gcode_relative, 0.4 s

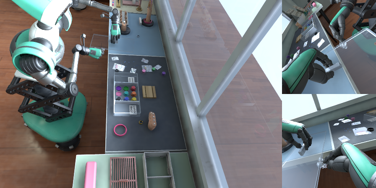R 354 277 759, 29 75 -60, 95 -31 7, 0, tips 15 53 122, 25 48 125, 5 40 120, -10 43 56, -22 42 51. L 434 382 787, 1 -1 -100, -8 100 -1, 7, tips 14 -34 124, 23 -55 125, 6 -57 124, -10 -43 56, -22 -42 51. Base. Camera 514 -965 1827, 11 62 -78, 99 0 14

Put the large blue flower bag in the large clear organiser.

T1 G91 G1 X0.0 Y0.0 Z0.0 A0.0 B0.0 C0.0 S23.0
T1 M100 (thumb) -1.1 -30.1 3.3
T1 M100 (index) 1.6 26.3 2.1
T1 M100 (middle) 1.8 26.3 2.6
T1 M100 (ring) 0.1 -2.3 6.6
T1 M100 (little) 0.6 -2.0 8.3
T2 G91 G1 X0.0 Y0.0 Z0.0 A0.0 B0.0 C0.0 S0.0
